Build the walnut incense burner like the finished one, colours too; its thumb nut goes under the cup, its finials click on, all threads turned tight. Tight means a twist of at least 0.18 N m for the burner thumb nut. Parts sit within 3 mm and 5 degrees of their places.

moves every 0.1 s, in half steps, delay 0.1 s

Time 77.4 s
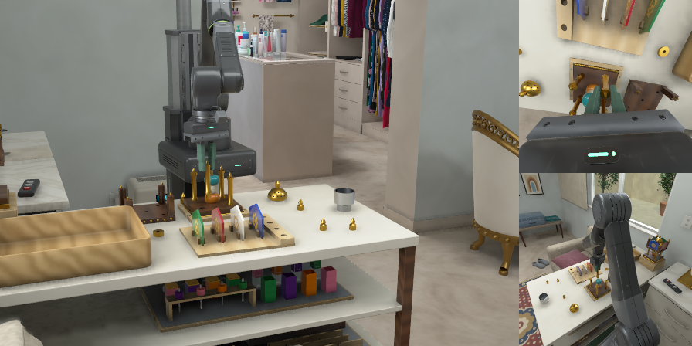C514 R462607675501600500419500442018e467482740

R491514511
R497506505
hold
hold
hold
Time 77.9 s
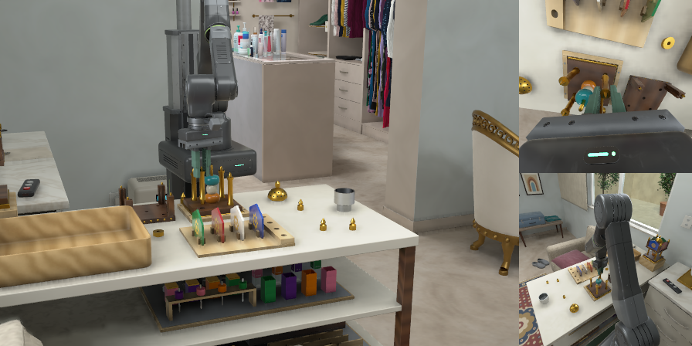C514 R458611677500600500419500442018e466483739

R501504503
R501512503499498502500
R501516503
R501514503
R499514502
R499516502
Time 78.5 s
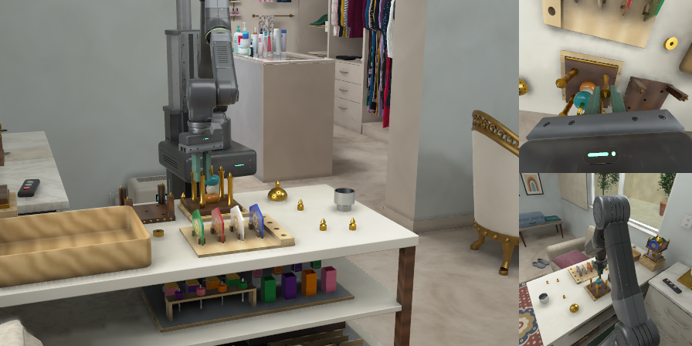C514 R459614677499600500419499441018e466485737

R501514503
R501508503
hold
hold
R500502500500500500512
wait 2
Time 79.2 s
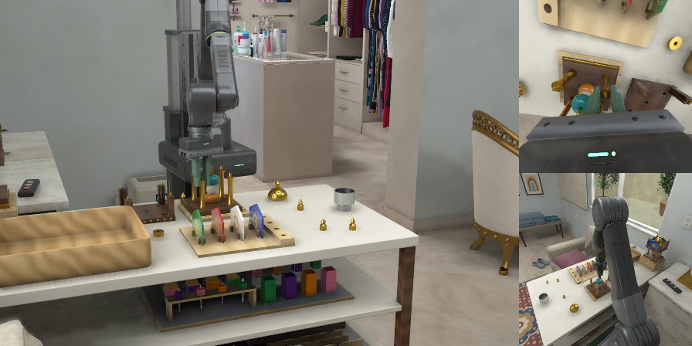C514 R459617677499600500419499441018e467486735

hold
hold
hold
hold
hold
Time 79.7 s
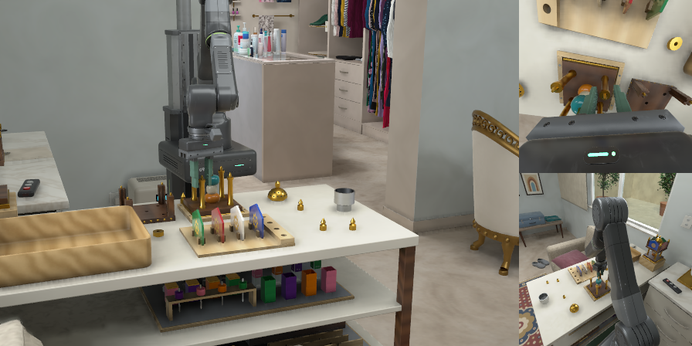C514 R459618677499600500419499441030e467486735

R501498503
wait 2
R499478502
R499456502500500500506
R491440500500502500500
R473436494500506500500
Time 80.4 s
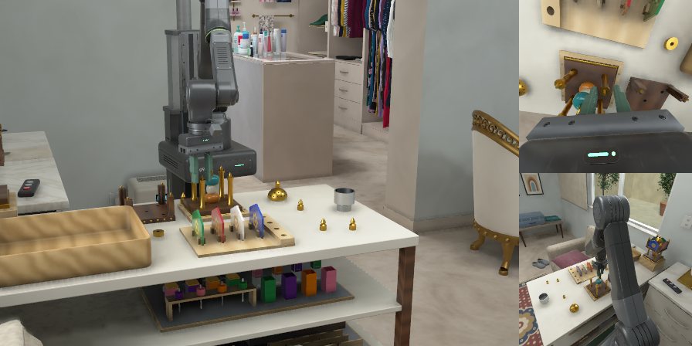C514 R458613677499600500419499441030e466484738

R437460481500514500500
R402492470501520498500
R383518463501522498500
R381530462500522500500
R387536463499520502500
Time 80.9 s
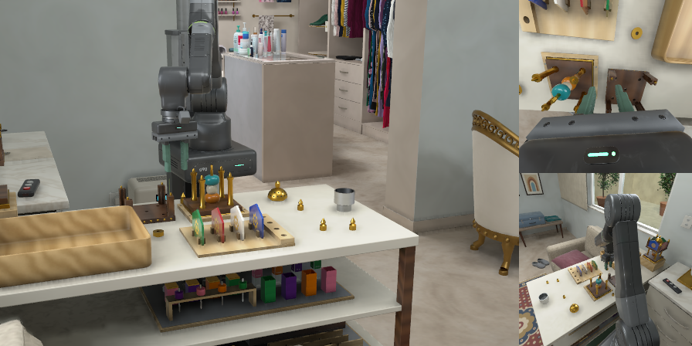C514 R439606671501600500412501453036e456484736

R397536467499518502500
R419532477500514500500
R444524484500508500500
R468512491499504502500
R483504497
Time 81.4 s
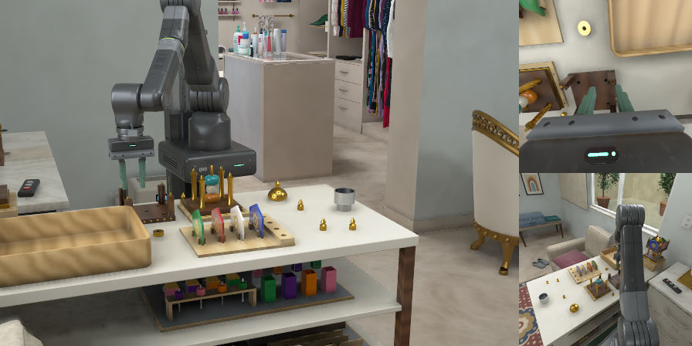C514 R414616662501600501406501466036e442495725

R493500501
hold
hold
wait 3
R503498502
hold
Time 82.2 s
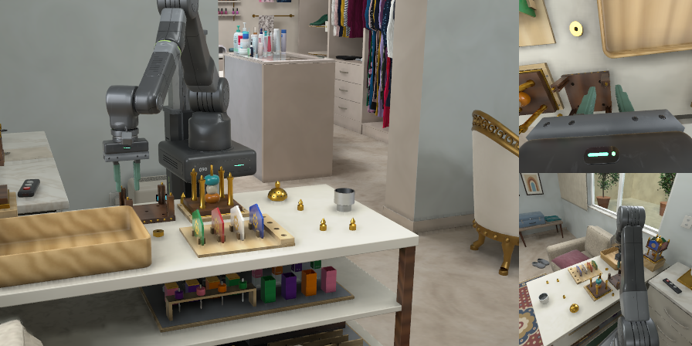C514 R412616662500600500406500467036e441496724

hold
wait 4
R501518503
R499538502
R499556502
R501562503
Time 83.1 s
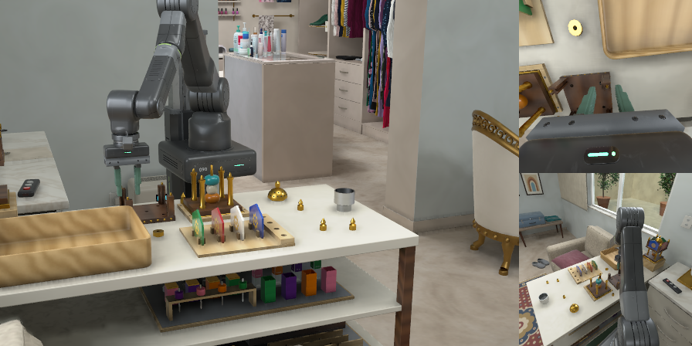C514 R412621662500600500406500467036e441498722

R501550503
R501532503
R501514503
hold
hold
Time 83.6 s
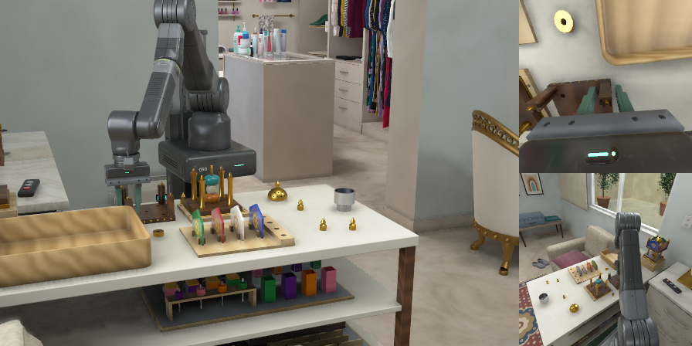C514 R412632662500600500406500467036e440504717

R501498503498500499464
hold
hold
hold
hold
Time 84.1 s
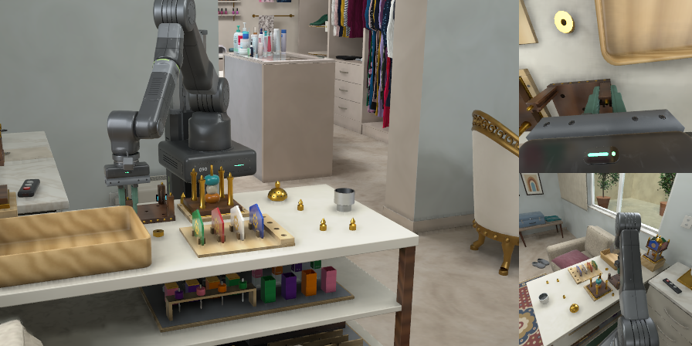C514 R412632662500600500406500467018e440504717

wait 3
R502474501
R503448502
R510414506
R521388507
R541376512
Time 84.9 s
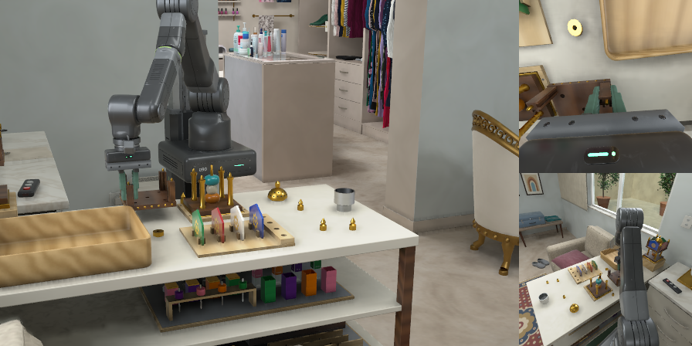C514 R413619662500600499406500467018e441498722

R565382519502498501500
R592402525
R610426528
R620458532
R620484532501498498500
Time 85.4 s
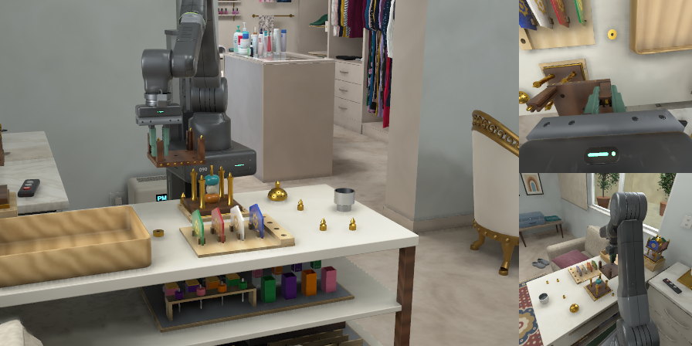C514 R436593667499600500406499466018e453482740

R601504525
R572514518
R541516512
R518512508
hold
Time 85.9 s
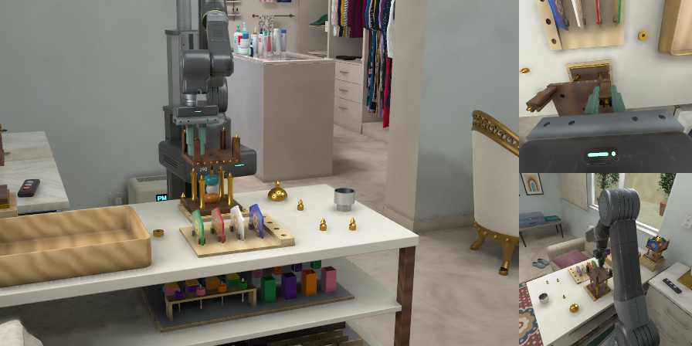C514 R456595672500600500406500466018e463479745

hold
hold
hold
R502506504500498500500
R502512504
R501514503
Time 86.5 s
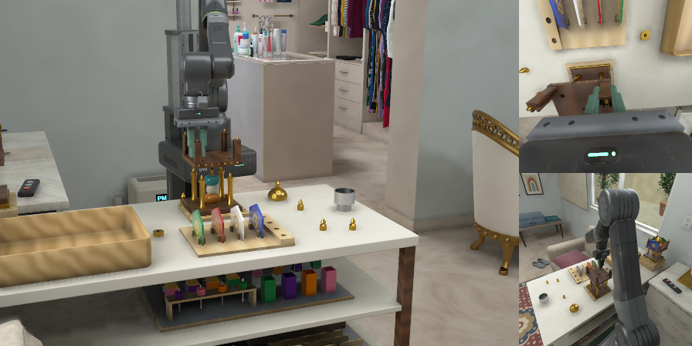C514 R457597673500600499406500465018e464479745

R501510503
R501508503
R501506503
R501504503
R501500503503500499500
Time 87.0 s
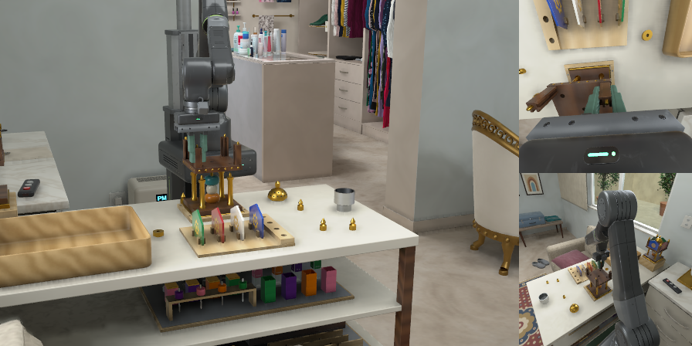C514 R457600673500600499406500465018e464480743

hold
hold
R501512503
R501526503
R501526503
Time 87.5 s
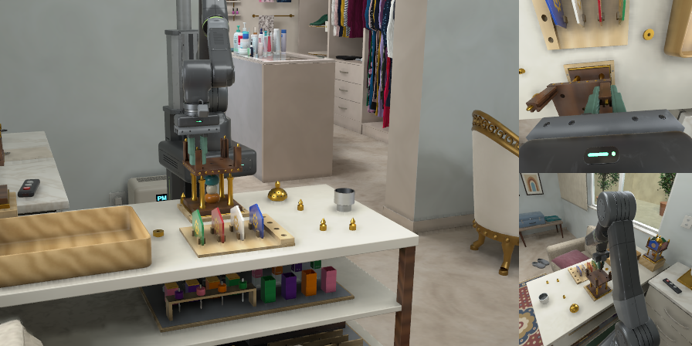C514 R457603673500600500406500465018e464481742

R501516503
R500508504
hold
R501500503500500500500
hold
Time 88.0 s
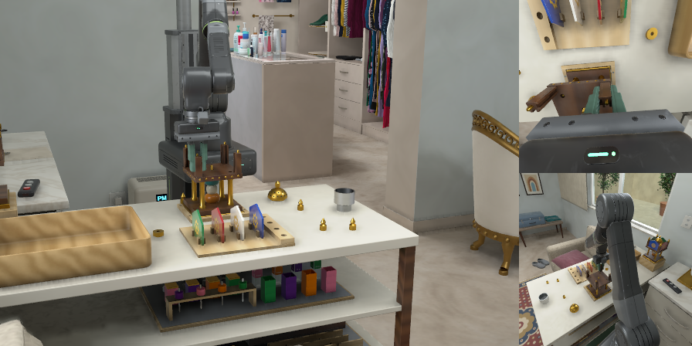C514 R457606673500600500406500465018e464483739

R501500503500500500511
hold
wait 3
R499498502
hold
hold
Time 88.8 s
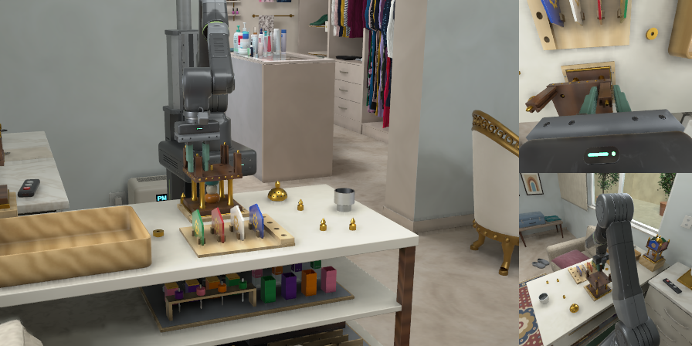C514 R457606673500600500406500465029e464483739

hold
R501480503
R501456503500500500514
R499430502500498500500
R496416495500492500500
R483432477500466500500
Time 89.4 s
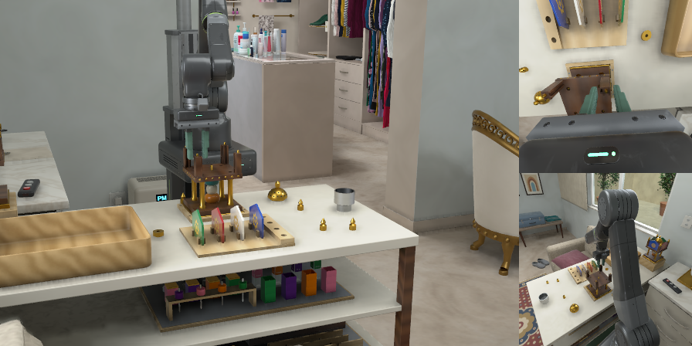C514 R456595672500600500407500463029e464480744

R469464457500440500500
R461494448500426500500
R462514446499422502500
R462528446499422502500
R462538446500424500500
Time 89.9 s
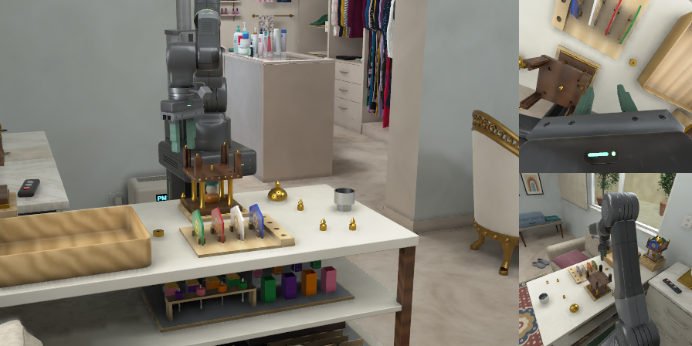C514 R448590660500600500444500417043e460482740

R460552445500424500500
R462564446497424501500
R464582450497426501500
R468598454500432500500
R474604465500448500500
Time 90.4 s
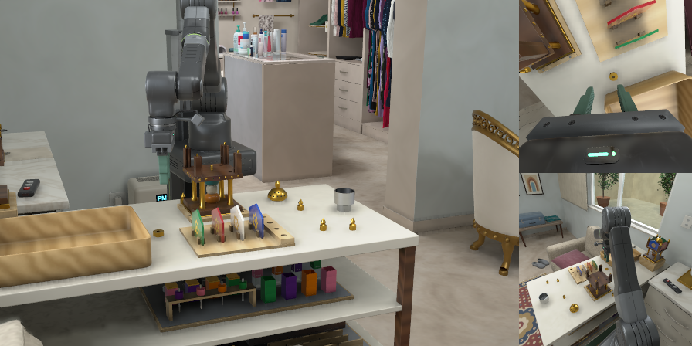C514 R437609644500600500511500401043e456497722

R483600477497464501500
R493578489497480501500
R498556496497490501500
R499534502
R501518503
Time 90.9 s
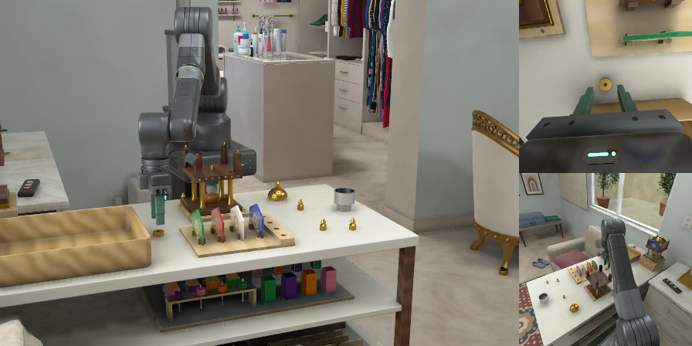C514 R434631639500600500536500407043e453513709

hold
hold
hold
R499498502
hold
R501498503
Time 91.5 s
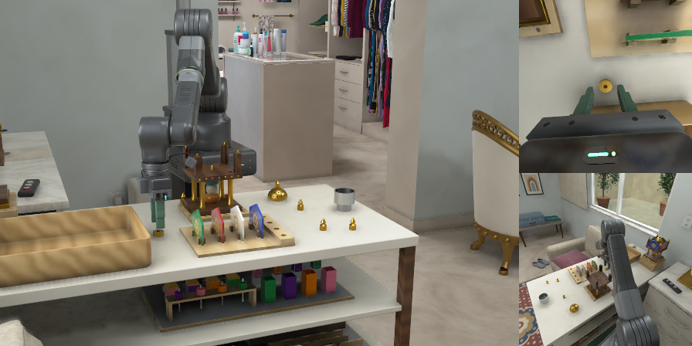C514 R434633639500600499535499406043e453514708

hold
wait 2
R501514503
R501528503503500499500
R502530501
R502522501
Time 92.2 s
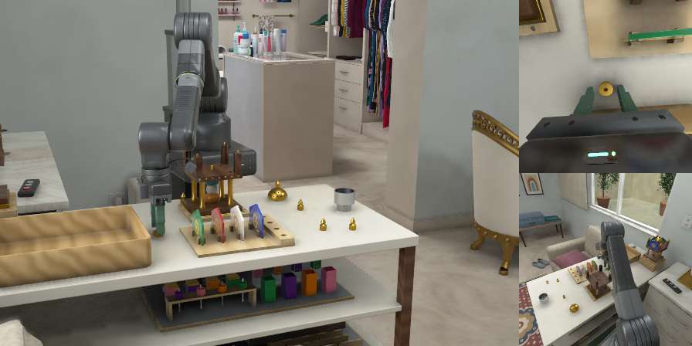C514 R434637639500600501535501406043e453516707

R501512503
hold
hold
R501498503499500502460
R501498503499500502460
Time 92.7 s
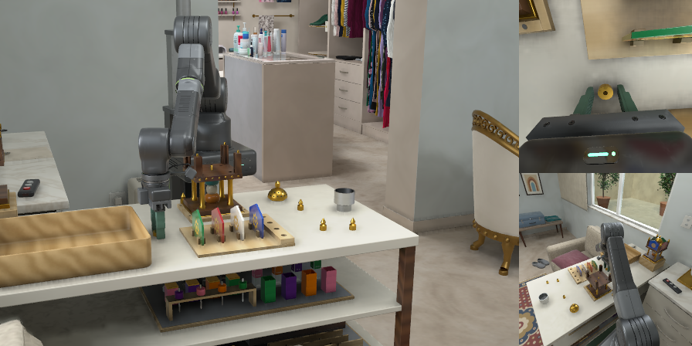C514 R434639639500600501535501406043e453519706

R502498504500500500460
hold
R501496503500500500469
hold
hold
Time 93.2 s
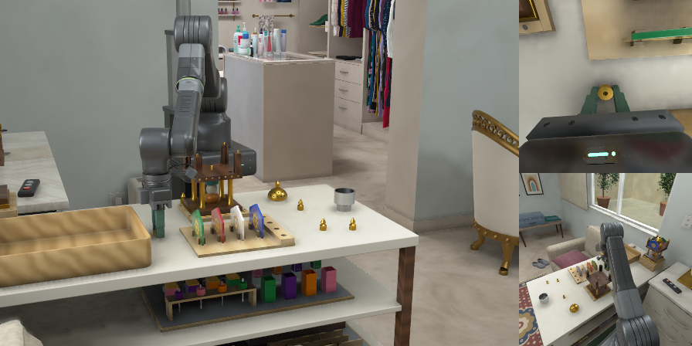C514 R434639640500600501535501406027e453518706

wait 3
R501476503
R502450504
R506416510498494499500
R511392520500488500500
R521378535500480500500
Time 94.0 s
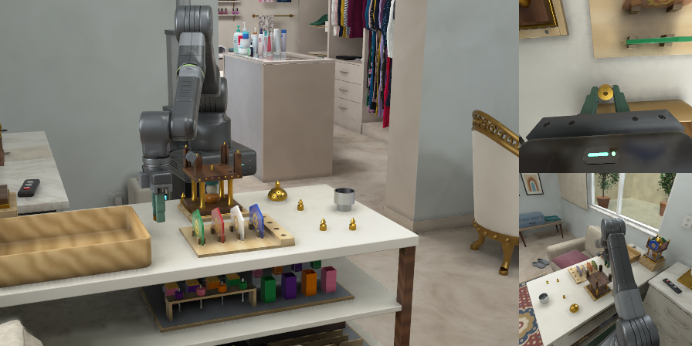C514 R435626641500600500538500408027e453512710

R531378550500470500500
R539384566500460500500
R545394579502452501500
R554410591503444499500
R561428599503438499500
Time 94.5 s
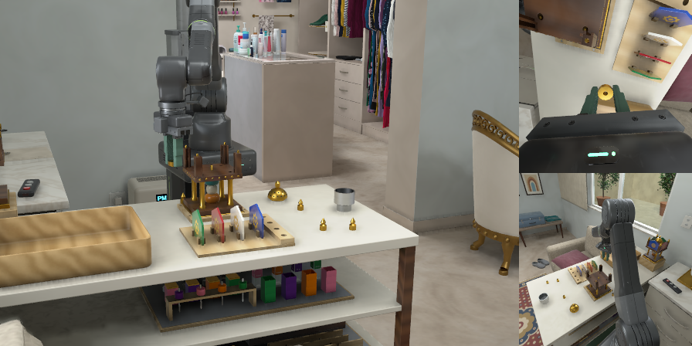C514 R445595657500600500568500427027e458488731

R567452609500432500500
R569478613500430500500
R562518605501436498500
R553554585503446499500
R534566554502464501500
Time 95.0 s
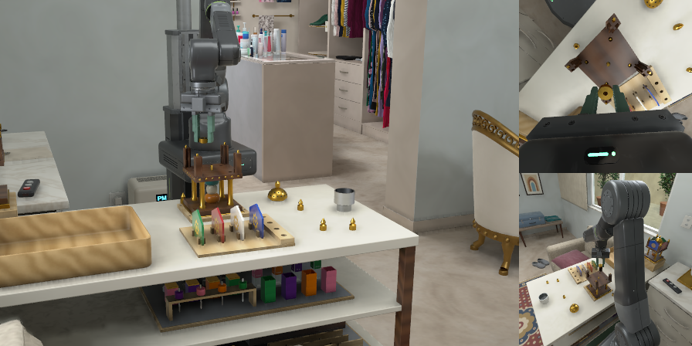C514 R462591685500600500598500479027e464473756

R515558527500482500500
R504540509
R502522504
R501508503
hold
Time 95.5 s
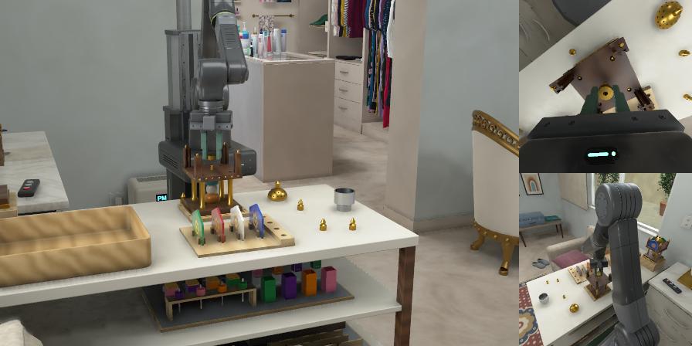C514 R465602690500600501600500491027e467475753

hold
hold
hold
hold
R499500502
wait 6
R500506500
R500514500498500499500
R499516502
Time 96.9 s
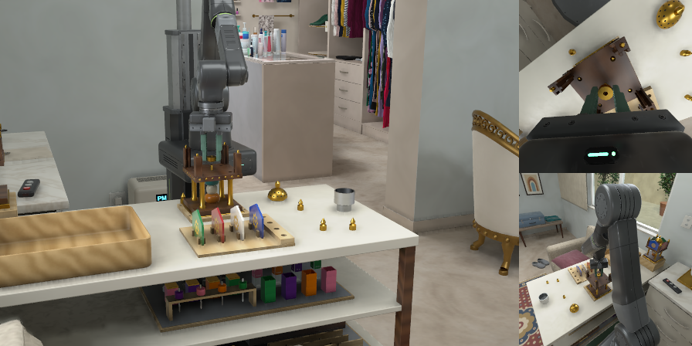C514 R465604690500600500600500491027e467476752

R499512502
R501510503
R501508503
hold
hold
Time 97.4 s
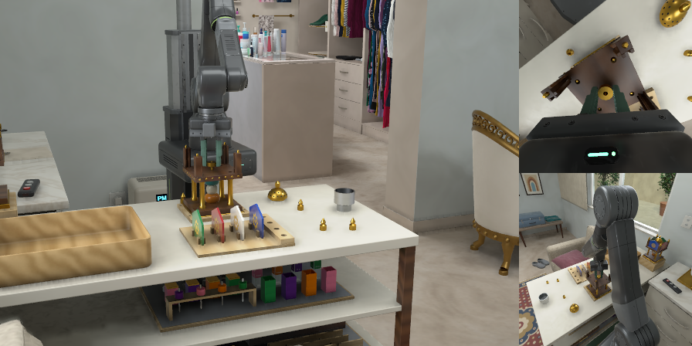C514 R465607690500600500600500491027e468477750

hold
R499502502
R499506502500508500500
R502504501500548500500
R502500501500594500500
R502498501500616500500
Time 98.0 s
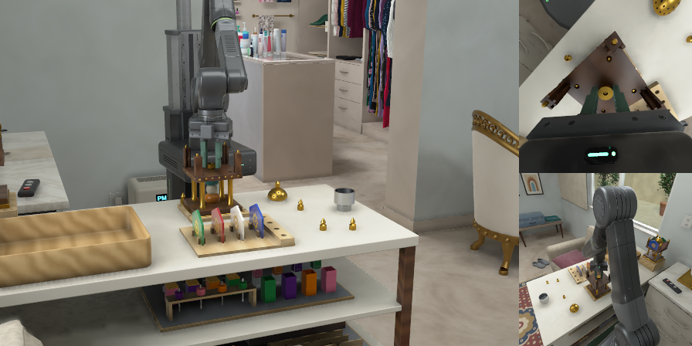C514 R465608690500600500594500467027e468477749

R502498501500618500500
R502498501498618499500
R500498500500618500500
R500498500500618500500
R500498500498620499500
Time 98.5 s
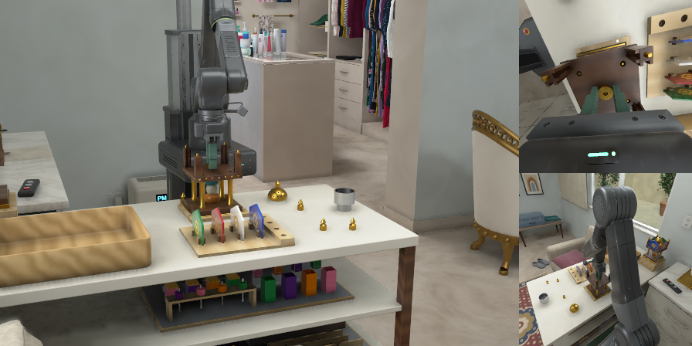C514 R465608690500600500512500401027e468478749

R500498500500620500500
R499498502500618500500
R499498502498618499500
R499498502500620500500
R499498502500618500500
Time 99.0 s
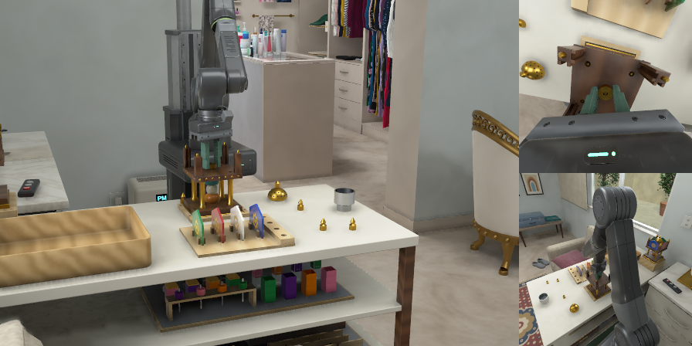C514 R465608690500600500416500447027e468478748

R499498502500618500500
R499498502500618500500
R499498502500618500500
R499498502500620500500
R498498503500620500500
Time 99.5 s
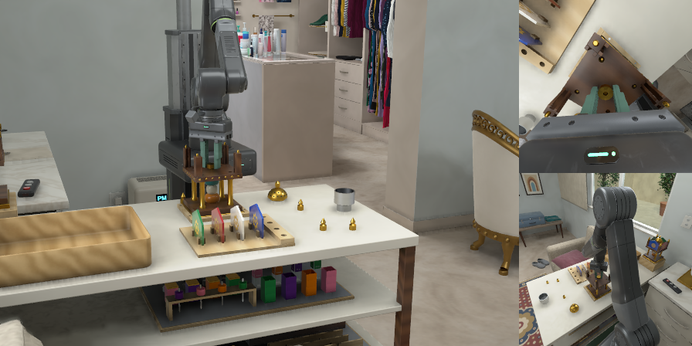C514 R464608690500600500415500552027e468478748

R500498504500618500500
R500498504500618500500
R501498503500620500500
R501498503500620500500
R501498503500618500500
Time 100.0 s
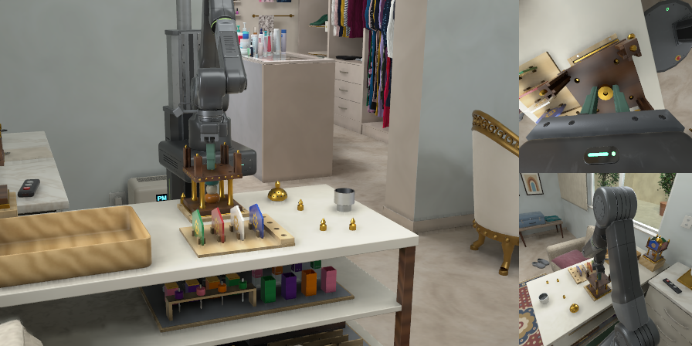C514 R464608690500600500511500599027e468478748

R501498503500610500500
R501498503500568500500
R501498503500524500500
hold
hold
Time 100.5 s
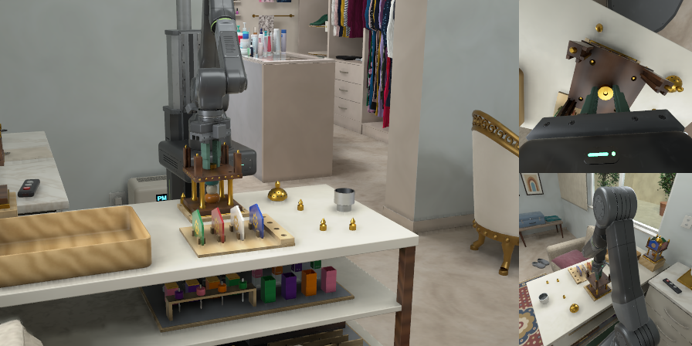C514 R464608690500600500568500573027e468478749

R501498503500500500510
hold
hold
hold
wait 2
R499500502500492500500
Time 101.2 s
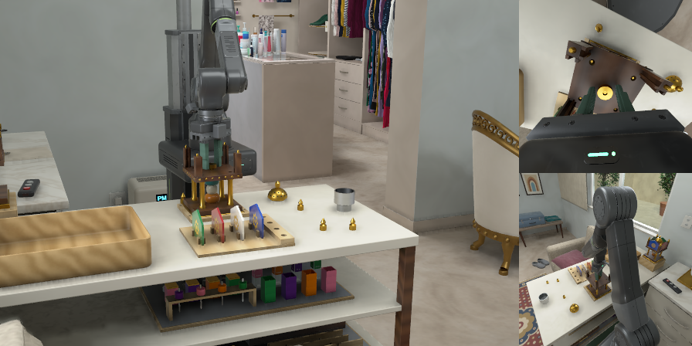C514 R465608690500600500568500573037e468477749

R499500502500450500500
R500500500500406500500
R500498500500386500500
R501498503500382500500
R501498503500382500500
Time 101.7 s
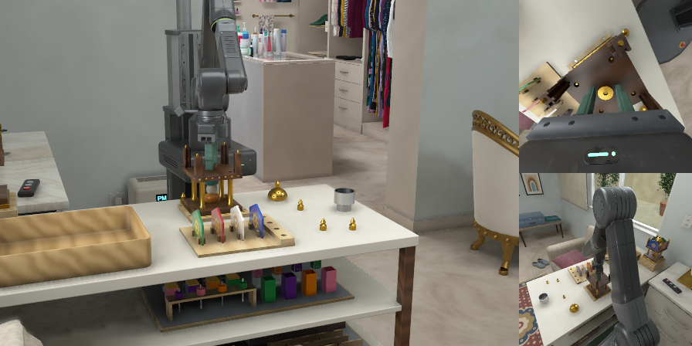C514 R465608690500600500505500600037e468478748

R499498502500380500500
R499500502500380500500
R499500502500382500500
R501498503500382500500
R499498502500380500500
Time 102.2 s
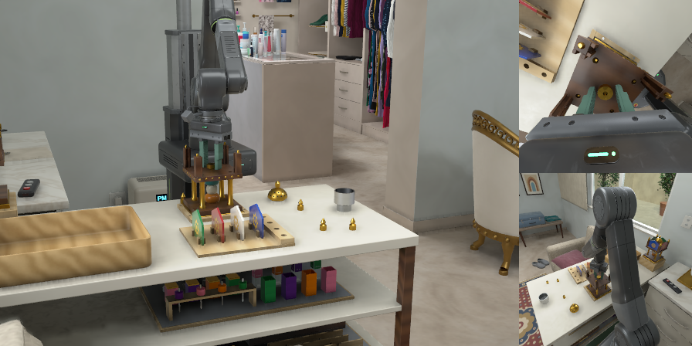C514 R464608690500600500412500548037e468478748

R499498502500380500500
R500498500500382500500
R502498501500382500500
R501500503500380500500
R501500503500380500500
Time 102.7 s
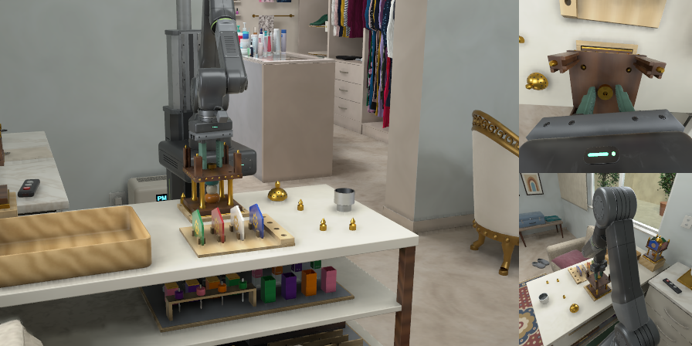C514 R465608690500600500419500441037e468478748

R499498502500382500500
R499498502500382500500
R501498503500382500500
R501500503498380499500
R501498503498380499500
